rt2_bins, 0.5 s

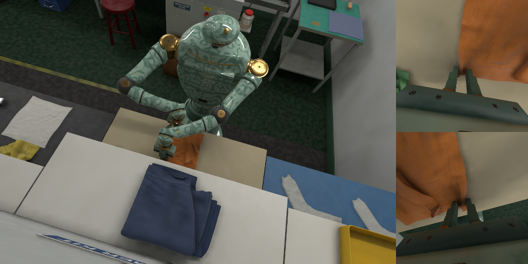R 370 -96 13, 0 1 -100, -9 -100 -1, 21. L 578 -110 15, 22 0 -98, 7 100 1, 20. Base. Camera 974 73 1198, -46 -3 -89, -26 96 10

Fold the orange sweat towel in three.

0 128 130 128 129 128 128 237 128 130 128 128 127 128 237 128 128 128
